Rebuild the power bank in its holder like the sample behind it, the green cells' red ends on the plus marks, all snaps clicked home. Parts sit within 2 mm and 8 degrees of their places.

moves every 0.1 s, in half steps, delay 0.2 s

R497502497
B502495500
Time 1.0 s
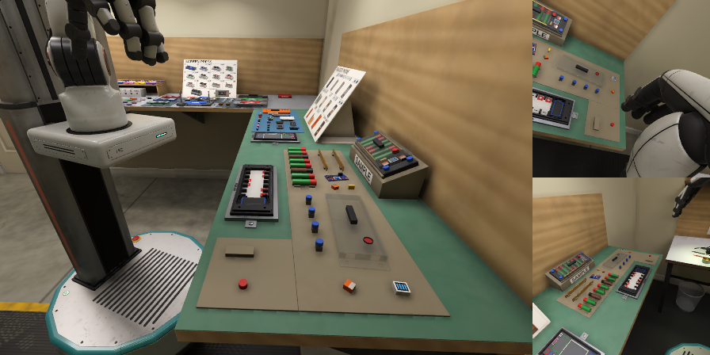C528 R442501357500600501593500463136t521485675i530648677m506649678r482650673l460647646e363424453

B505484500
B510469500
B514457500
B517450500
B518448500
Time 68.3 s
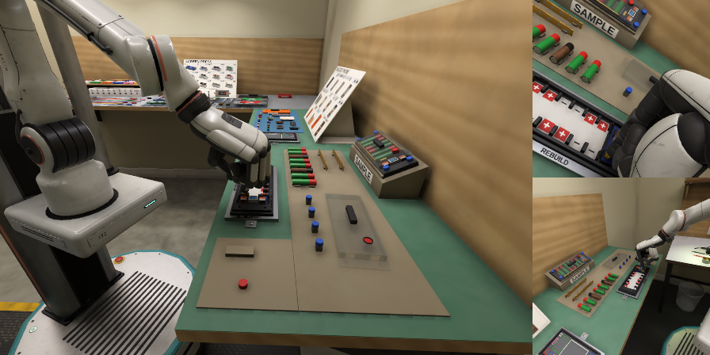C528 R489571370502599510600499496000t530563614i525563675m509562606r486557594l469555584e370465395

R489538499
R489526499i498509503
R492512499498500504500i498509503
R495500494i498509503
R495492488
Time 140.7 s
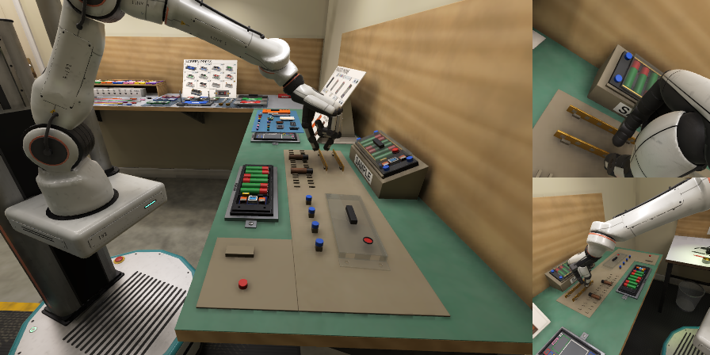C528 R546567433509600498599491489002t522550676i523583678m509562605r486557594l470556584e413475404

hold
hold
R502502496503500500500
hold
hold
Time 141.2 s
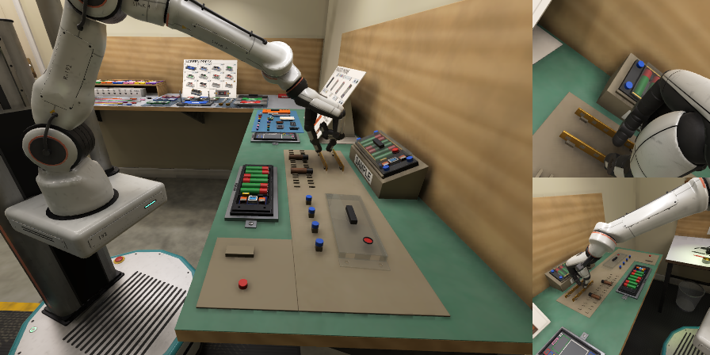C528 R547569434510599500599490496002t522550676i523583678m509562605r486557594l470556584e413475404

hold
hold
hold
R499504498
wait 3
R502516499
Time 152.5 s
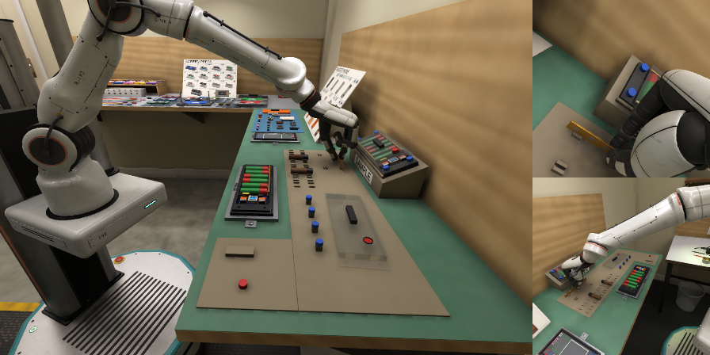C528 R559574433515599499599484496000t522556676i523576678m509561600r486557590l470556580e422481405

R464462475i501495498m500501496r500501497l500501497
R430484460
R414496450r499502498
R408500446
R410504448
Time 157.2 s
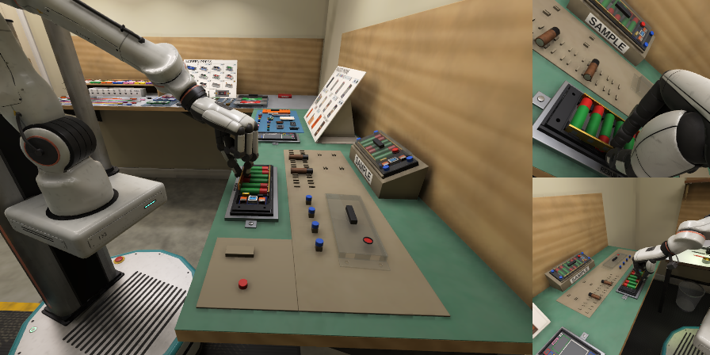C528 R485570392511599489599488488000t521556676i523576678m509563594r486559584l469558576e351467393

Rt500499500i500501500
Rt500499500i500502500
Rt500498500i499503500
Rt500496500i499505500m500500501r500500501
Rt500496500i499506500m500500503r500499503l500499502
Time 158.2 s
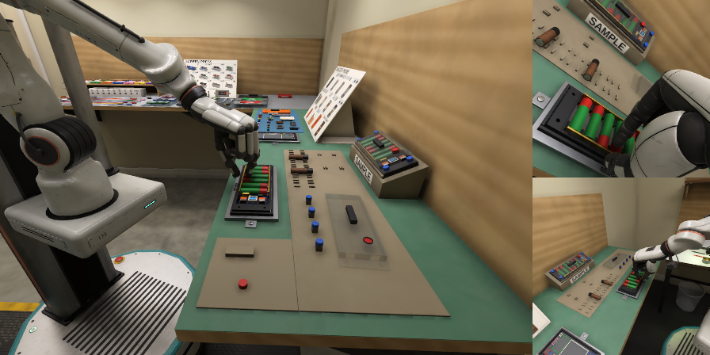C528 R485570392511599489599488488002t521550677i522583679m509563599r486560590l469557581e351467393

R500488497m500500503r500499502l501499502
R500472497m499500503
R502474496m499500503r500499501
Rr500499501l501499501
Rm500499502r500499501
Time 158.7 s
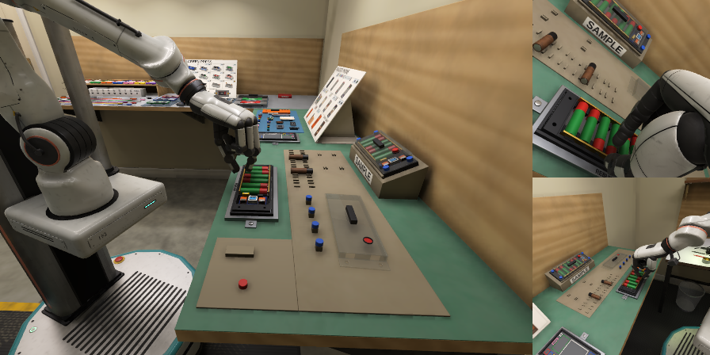C528 R485566392512599489598487488002t521550677i522584678m509563603r486559592l469556584e350468393

Rr500499501
R500502497
Rt500495501i499507501
Rt500478504i498526504
Rt500456503i498546502
Rt501447498i499550497
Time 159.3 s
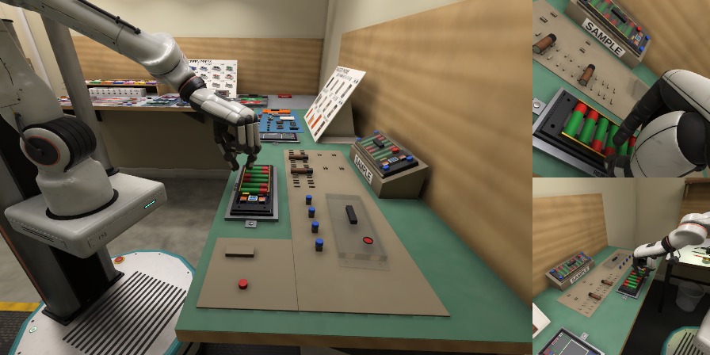C528 R485566392511599489599488488013t521542678i521593680m509562606r486557594l470555585e349468393

Rt501457495i501538494
hold
Ri501508498
hold
Rt500505501i500499500
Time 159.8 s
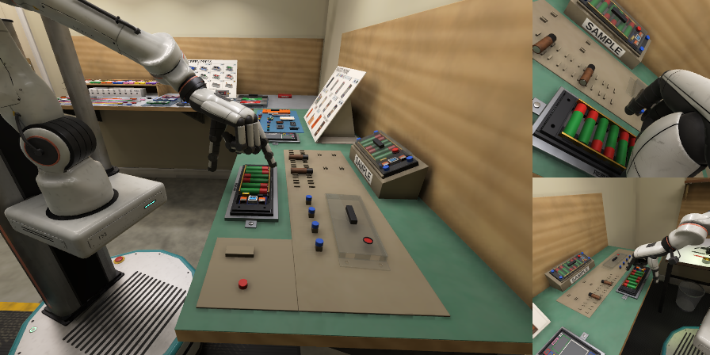C528 R485566392511599489599488488097t522486676i521647677m509562606r486557594l470555585e349468393

R506500492t500511502i500493502
R514496488t500515501i500489502
R518496485501500502500t500512500i500486501
R523498481t499509499i499488500
R528500477501500502500t499510500i500490500
R534498475501500502500t500513500i500489500
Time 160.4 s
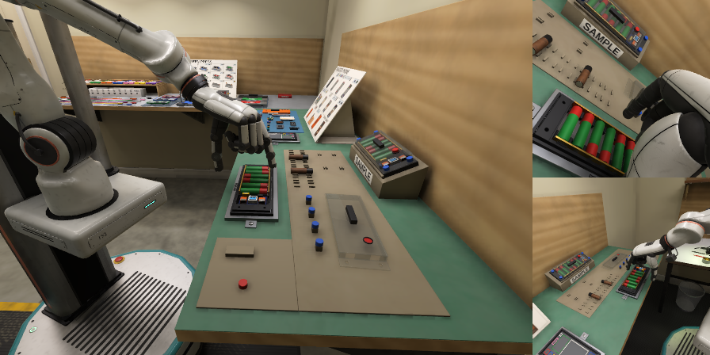C528 R488565391511599490599488488075t522501677i522633678m509562606r486557594l470555585e353467394

R534500475501500502500t500513500i500489500
R532502473503500500500t500510500i500490500
R534502472503500500500t500508496i500489494
R534502472501500502500t500509489i500489488
R532502473501500502500t501510483i502488481
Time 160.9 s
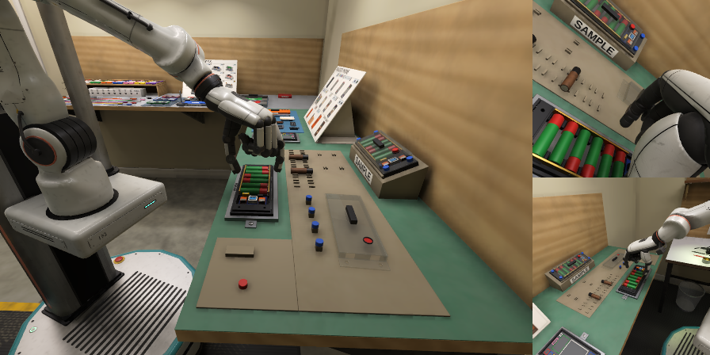C528 R495564385509599491599490488052t521517677i521618678m509562606r486557594l470555585e361465395

R532502473t500506488i502489485
R534502472503500500500t501504490i502489491
R534502472t501507493i501490497
R535502473501500502500t502512495i501494499
R534502475i501494500
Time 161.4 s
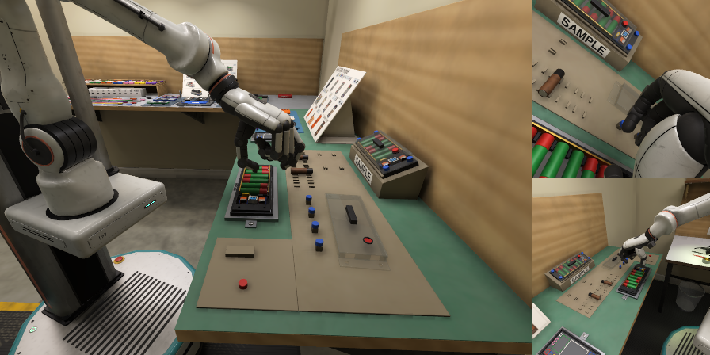C528 R505564378507600494599492488027t523531658i524596657m509562606r486557594l470555585e374465394

R535502473501500502500
R532502473
R534502472503500500500
R534504475t500501500
R535504473501500502500
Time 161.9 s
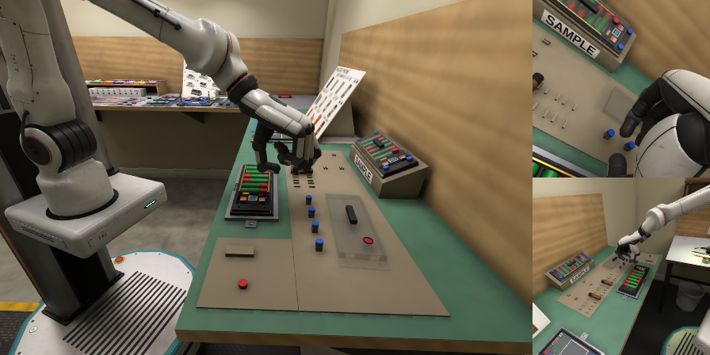C528 R514564372505600495599494488012t524542655i525590657m509561605r486557594l470555585e384465391

R535504473t500502500
R534502475503500500500t500500499i500497499m500500499
R534502475t500501500i500499500m500501500
R532502473501500502500t500501500i500498499
R534504472i499500500
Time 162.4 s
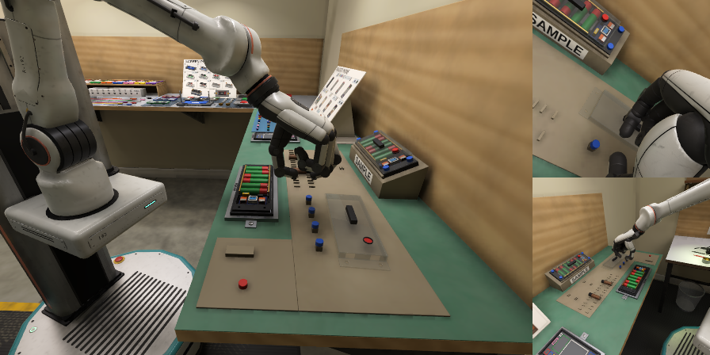C528 R522564367504600497599496489010t524543655i525589657m509561605r486557594l470555585e392467389

R535504473501498502500i499500500
R534504475
R534502475503500500500
R534504475
R534506475
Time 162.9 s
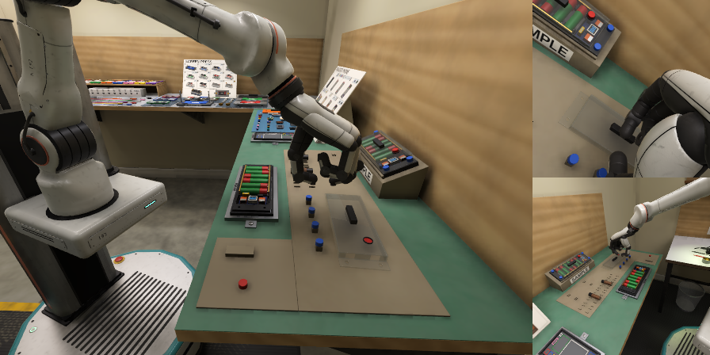C528 R532564360501600498599498490010t524544655i525589657m509562605r486557594l470555585e404471384

R534508475501500502500
R534512475
R532518476501500502500
R526522478
R523524481502500499500
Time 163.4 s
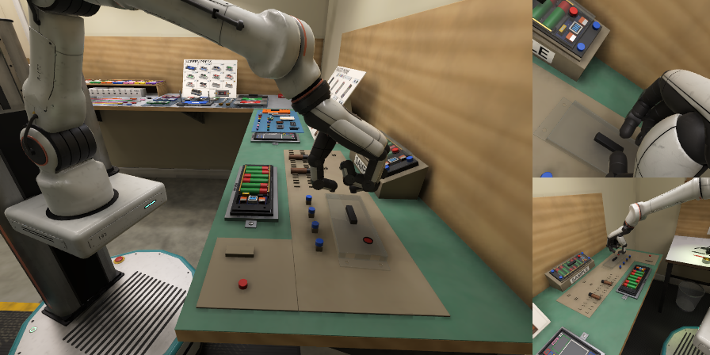C528 R541566354500600500599500490010t524544655i525589657m509562605r486557594l470555585e414476380

R517526486
R509526492
R505522496500500500500
R503518497
R503512497
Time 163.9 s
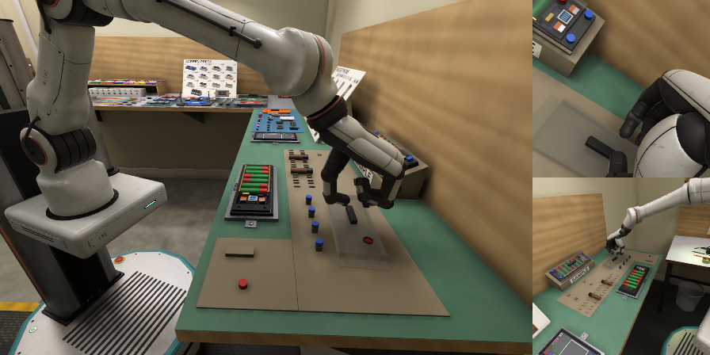C528 R545571351500600501599500490010t524544655i525589657m509562605r486557594l470555585e418479378

hold
R500504497
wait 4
R502504499
hold
hold
hold
R502518499
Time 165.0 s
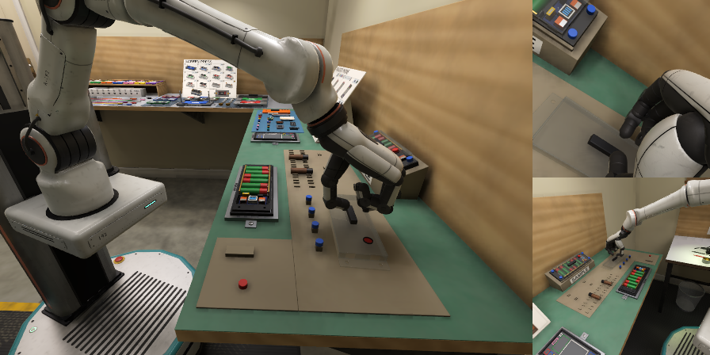C528 R545573351500600501599500490010t524544655i525589657m509562605r486557594l470555585e419479378

R502532499
R500536500
R500526497
R500516497
hold
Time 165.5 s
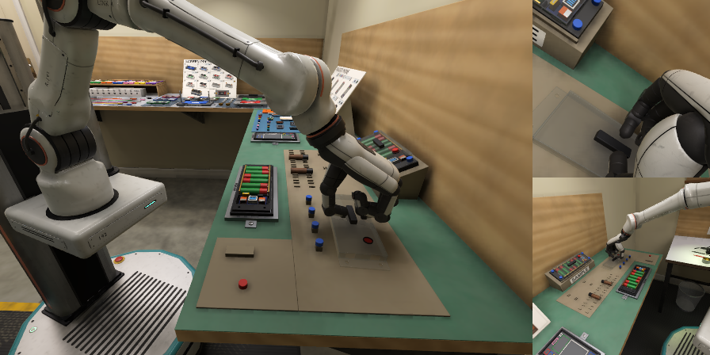C528 R545578351499600501599501490010t524544655i525589657m509562605r486557594l470555585e420480378

hold
Rt500505500i501495500
hold
hold
Rt500503500i500496500
Rt500497500i500496501
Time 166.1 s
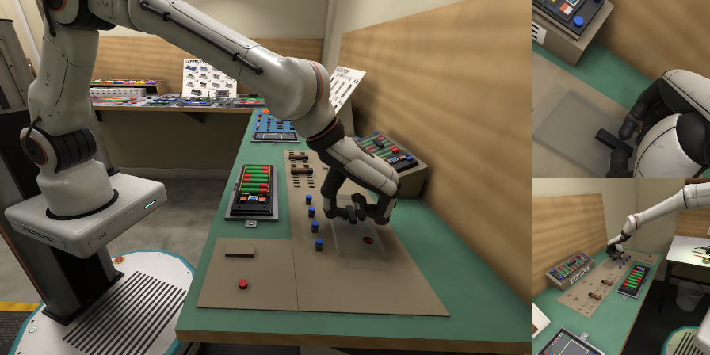C528 R545579351500600501599500490003t524548655i526584656m509562605r486557594l470555585e420480378

Ri500496501
Ri500496501
Rt500499500i500495500
Rt500504499i500498499
Rt501510497i501495497m500500497r500500497l500501497
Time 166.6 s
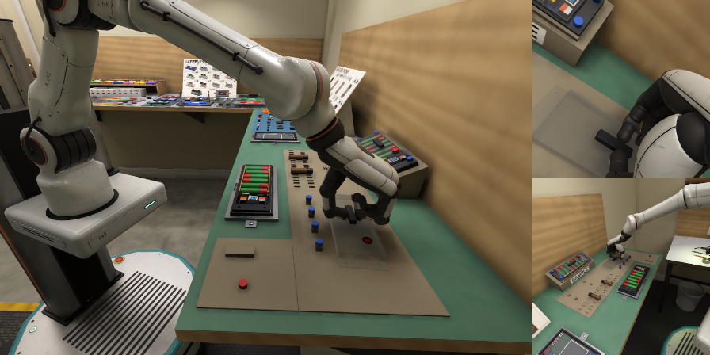C528 R545579351500600501599500490003t524546655i526579657m509562605r486557594l470555585e420480378

Rt502514494i502491494m500500495r500500496l501500496
Rt501514494i502490494r500500496l501501496
R502490499i502488494m500500495r500500496l501501496
R502462499t501513495m500500496r500500496l501501496
R488448507m500500496r500501496
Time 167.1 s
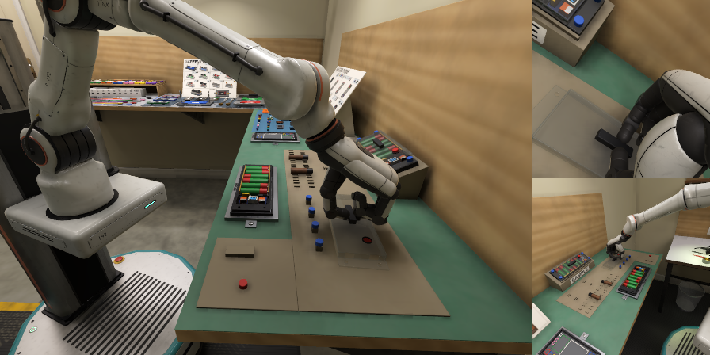C528 R545579351500600501599501490000t524549654i526578656m509562600r486557590l470556580e420480378

R459458526m500500496r500501496l500501497
R435478544500498500500m500500496r499501496l500501497
R420492554500496500500m500500496r499501496l500501497
R414502556501496502500m500500496r499501497l500501497
R411504559503496503500
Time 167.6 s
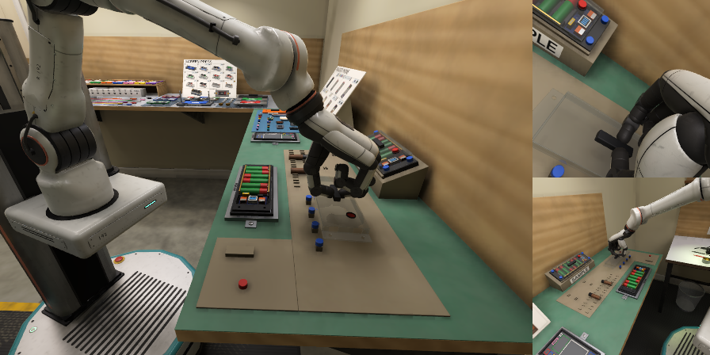C528 R533569360501600500600499491000t524549654i526578656m509562593r486558583l470558575e406472384

R409504560501494504500m500501497r500502498l500501499
R413504557
R412504560501496502500
R412504560501496502500
R421506553503496503500
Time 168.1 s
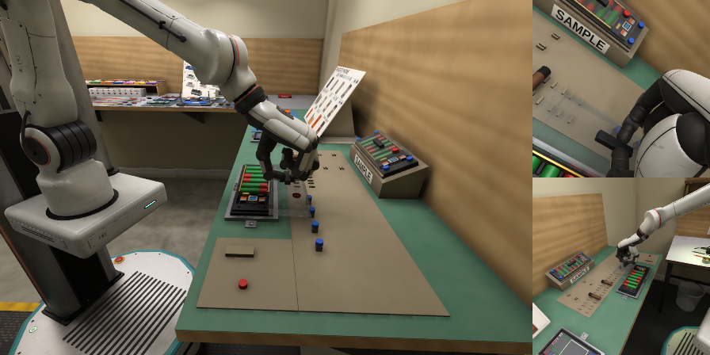C528 R509569376501600500600499494000t524549654i526578656m509563589r486560580l469559573e382465392

R440512540503496503500
R462512524
R484508508501498504500
hold
hold
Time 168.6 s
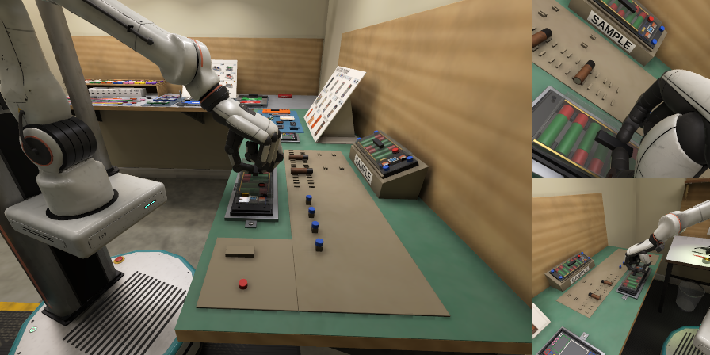C528 R494570386501600500600499497000t524549654i526578656m509563589r486560580l469559573e368465394

hold
hold
R502504496502504493500
R502508496503508487500
R500512497501508492500
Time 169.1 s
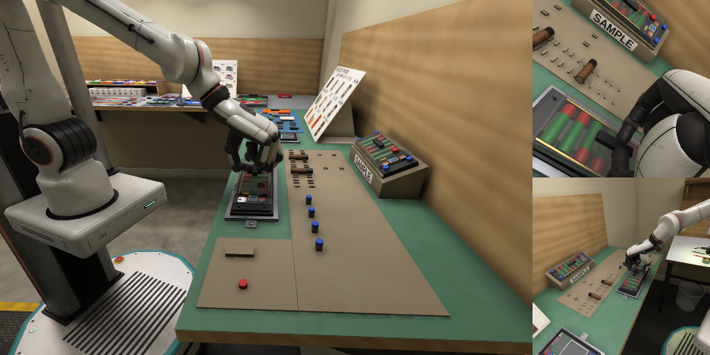C528 R494570386501600501600499496000t524549654i526578656m509563589r486560580l469559573e368465394

R500516497500504497500
R502516496
R501516494
R499512496
hold
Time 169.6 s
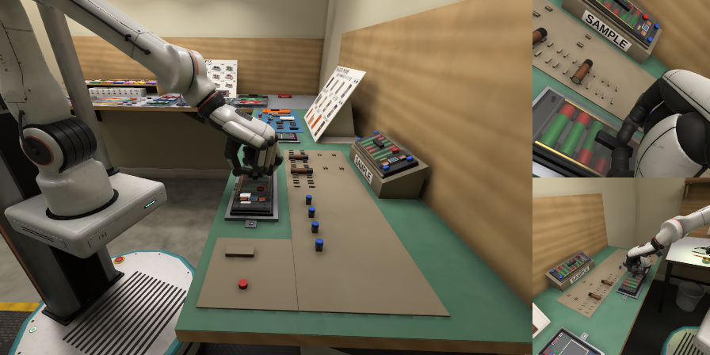C528 R495573386506600501600495492000t524549654i526578656m509563589r486560580l469559573e367465395

hold
R502504496t502510496i502491495r500501499
Rt501503499i501497499
Rt500499500i500501500r500499500
Rt500498500r500499500
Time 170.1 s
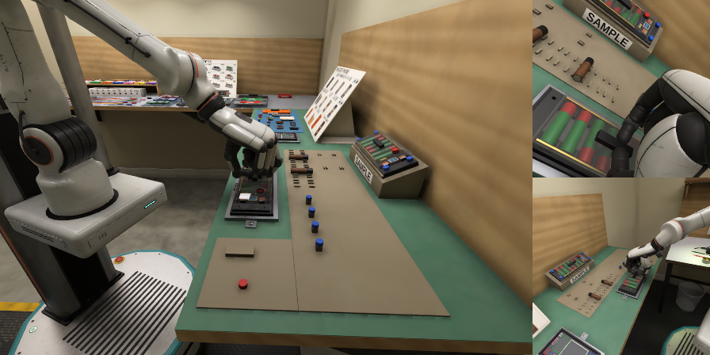C528 R495574386506600501600495492000t524549654i526578656m509563589r486560580l469559573e367465394

Rt500498500i500502500
Rt500498500i500502500
Rt500494500i499507499m500499503r500500502l500499502
Rt500493501i498509500m500499508r500499502l500499504
Rt501493501i499507500m500499508r500498508l500498504
Rm500500509r500498506l502496505
R500502497m500500508l501497505
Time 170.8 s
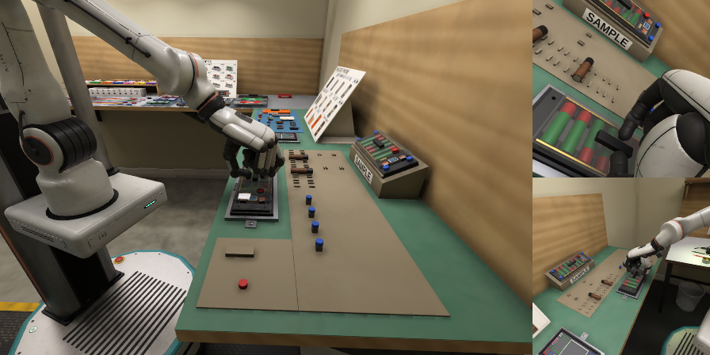C528 R495574386506600501600495492010t524543654i525586656m509562592r486559582l469558574e367465394

R500492497m500500507r500500503l501499504
R502480493m500500503r500500503
R513478481t500503500m500500502l501500503
R526484463t500505500r499500503
R543492443501498502500r499500503l500500502
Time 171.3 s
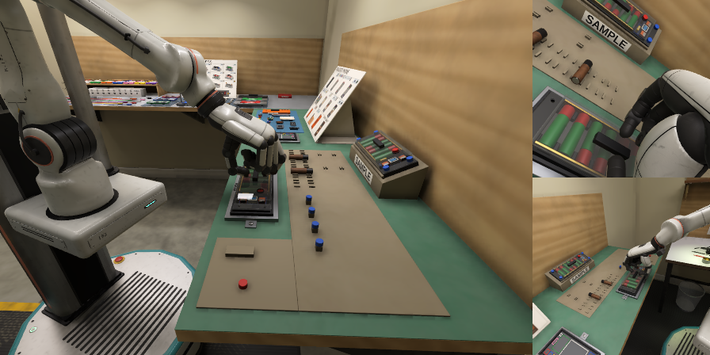C528 R495572386506600501600494492016t525539655i525590657m509562604r486557589l470555581e366465395

R553498427500498503500r500500503l500501502
R560504419498498504500r500500502
R563504416500498503500
R561504417500498503500
R561504417
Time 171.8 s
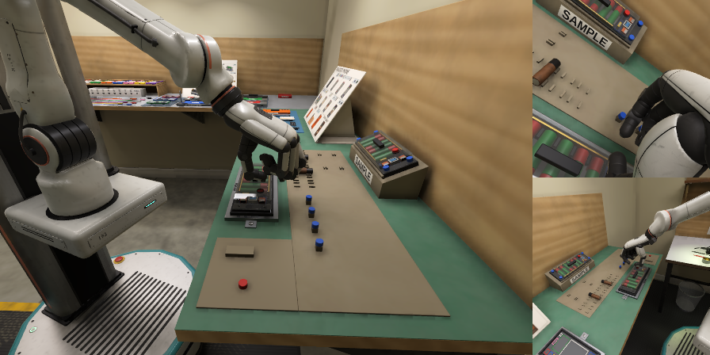C528 R508569369503600501600497494011t525544655i525590657m509562605r486557594l470556585e385466390

R558508420498498501500
R558514423498498501500
R545526442498500501500
R529534463
R513524484499500498500
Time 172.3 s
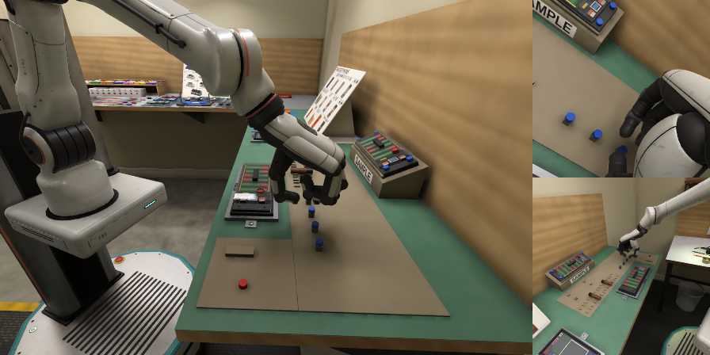C528 R523571348499600502600501496010t525544655i525590657m509562605r486557594l470556585e403472380

hold
R500502497
hold
R500506497
R502516499
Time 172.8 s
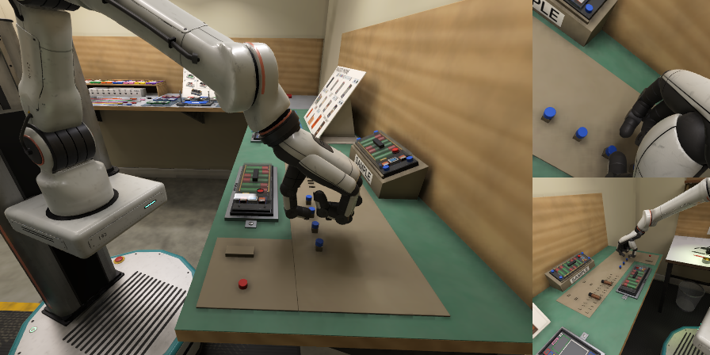C528 R526574345499600501600501496010t525544655i525590657m509562605r486557594l470556585e405473378

R502528499
R499532498
R500524497
R500514497
hold
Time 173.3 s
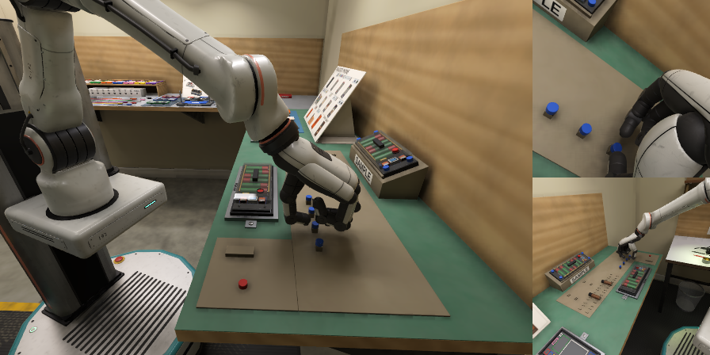C528 R525579345500600501600501496010t525544655i525590657m509562605r486557594l470556585e407473378

hold
hold
Rt500502500i500497500
R503504497t499505500i500495500
R503504497498500501500i500495500
Rt500504500i501495500
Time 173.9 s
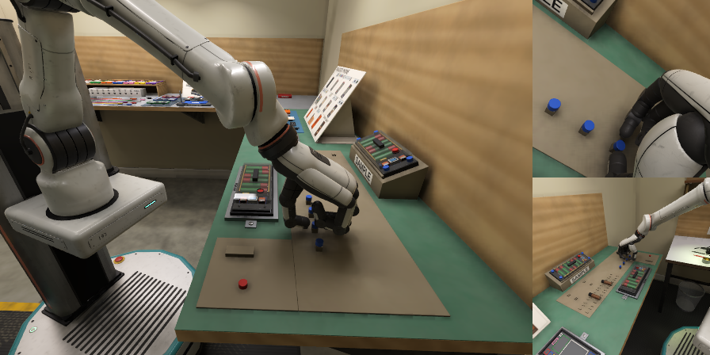C528 R526580345500600501600500496007t525546655i525587657m509562605r486557594l470556585e407473378

R502502499i501495500
Rt500503500i500495500
Rt500498500i500495500
Rt500501498i500498498r500500499l500500499
Rt501506496i501494496m500500496r500500496l500500497
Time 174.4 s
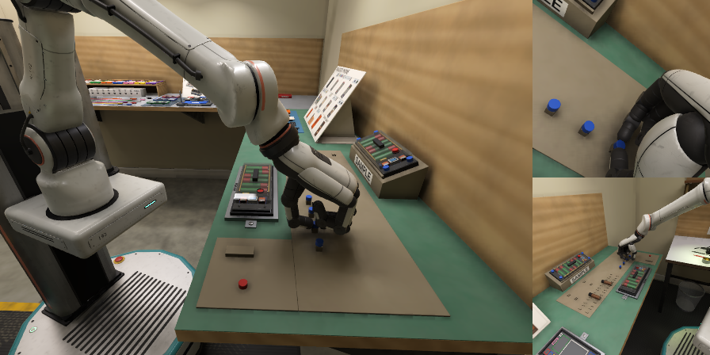C528 R526580345499600500600501496001t524549655i526581657m509562605r486557594l470556585e407473378

Rt502512494i502491494m500499495l501500496
Rr500500496l501501496
Rt502511496i502490496m500500495r500500496l501501496
Rt501511496m500500495r500500496
Rr500501496l501501497
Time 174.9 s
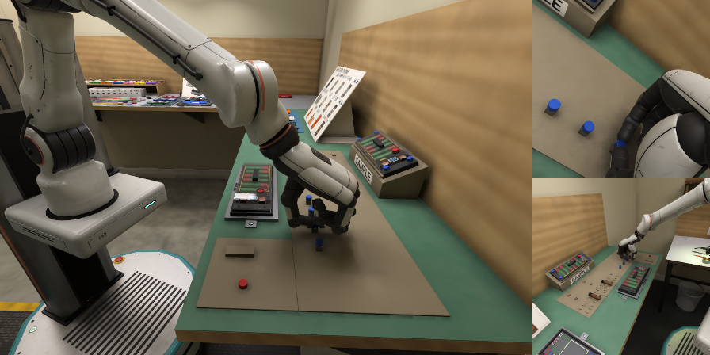C528 R526580345499600500600501496000t525550653i526580656m509561599r486557588l470557580e407473378

R500498497m500500496r500501496l500501497
R500494497i502490495m500500496r500501496l500501497
hold
Rm500501497r500501497l500501497
hold
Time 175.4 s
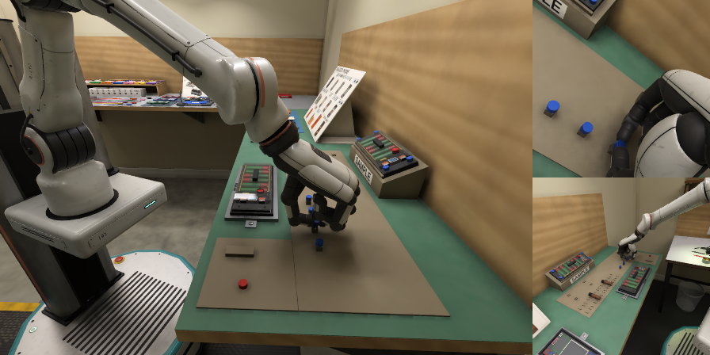C528 R526578345499600500600501496000t524551654i527580656m509561592r486558583l469558575e407473378

Rt502510496m500502498r499502498l500501498
R502502499
R502494499
R500482497i501489494m500501499r500502499
R497466500
R488458505
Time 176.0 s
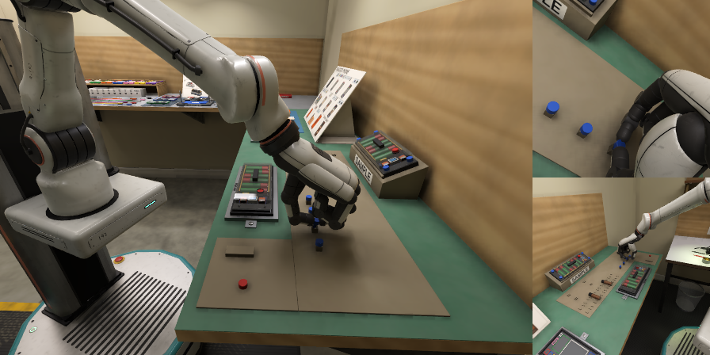C528 R526578345499600500600501496000t524551654i527580656m509563590r486560580l469559573e407473378

R457468520
R424488537500498500500
R408500549500496500500
R411510546501496502500
R430524535503496503500
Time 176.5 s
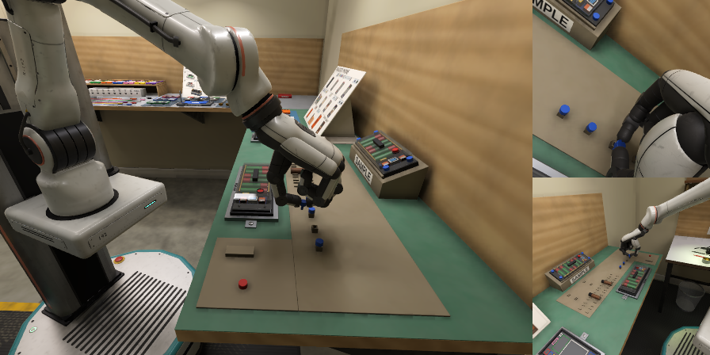C528 R514569351500600500600500497000t524551654i526580656m509564589r486561580l469559572e391467386

R454532523
R479526510
R494510502501498502500
R500504497
hold
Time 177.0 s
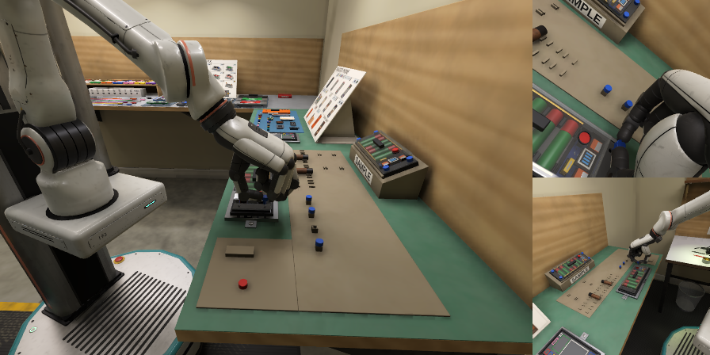C528 R500573359500600500600500499000t524551654i526580656m509564589r486561580l469559572e382465389

hold
R500506497
R500510497501500502500
R500512497
R503510497
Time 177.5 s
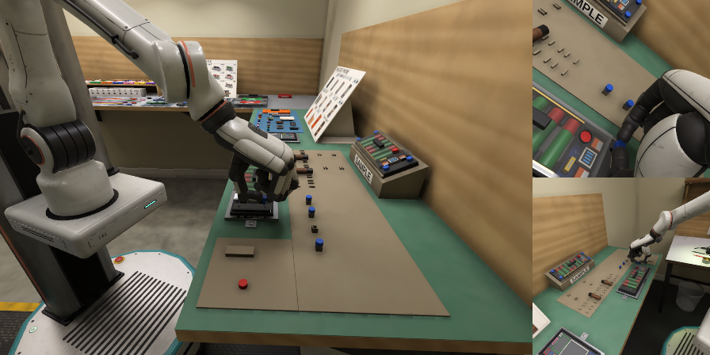C528 R500574359499600500600501500000t524551654i526580656m509564589r486561580l469559572e383465389

R503512497
R500512497
R499512498
hold
hold
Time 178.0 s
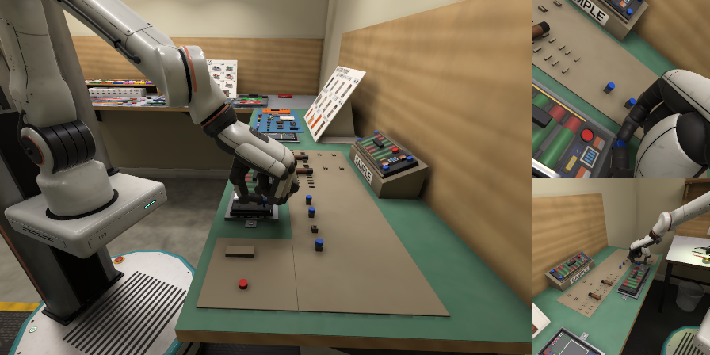C528 R500575359499600501600501500000t524551653i526580656m509564589r486561580l469559572e384466389

R500502497
R500494497
hold
hold
hold
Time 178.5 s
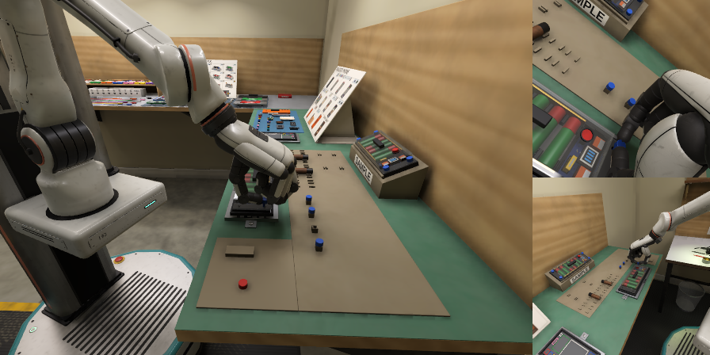C528 R500574359499600501600501500000t524551654i526580656m509564589r486561580l469559572e383466389

R503504497
R504506499
R503508497
R500508497
R500508497
R502508499
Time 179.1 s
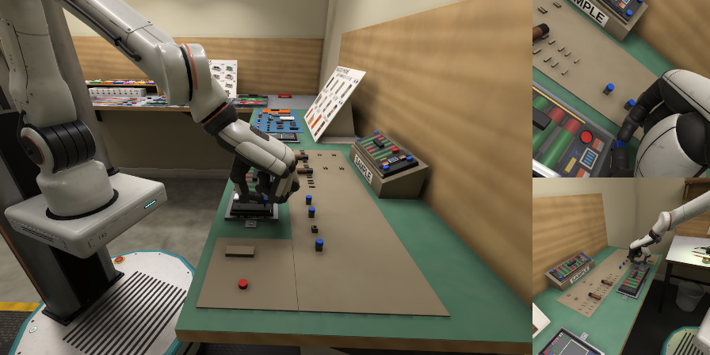C528 R501575359499600501600501500000t524551654i526580656m509564589r486561580l469559572e384466389

R499508498
hold
hold
hold
R500508497
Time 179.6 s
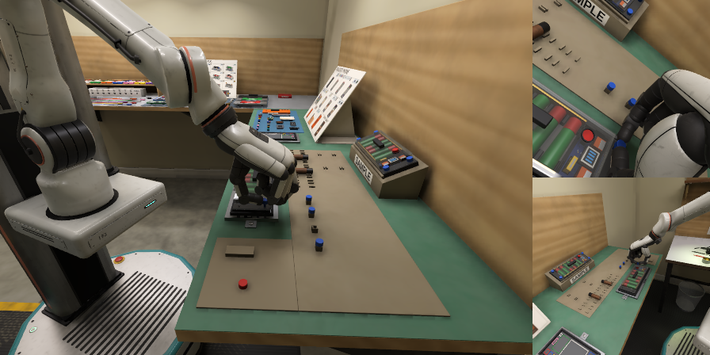C528 R500575359499600501600501500000t524551654i526580656m509564589r486561580l469559572e384466389

R500510497
hold
hold
R499510498
R499512498
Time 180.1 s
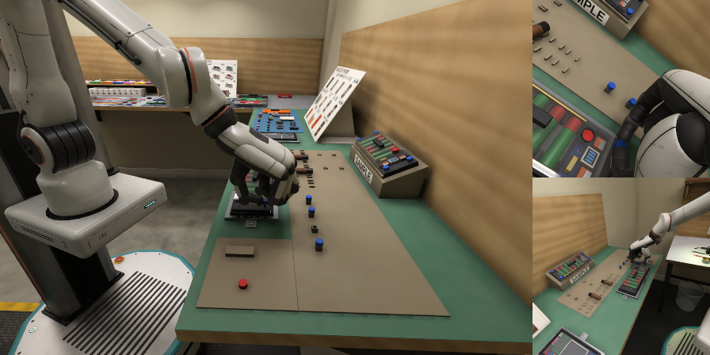C528 R501576359499600501600501500000t524551654i526579656m509564589r486561580l469559572e384466389

hold
hold
Rt503513495i503487493
Rt504520491i504480488m500499501
R497516497t504523489i504478486
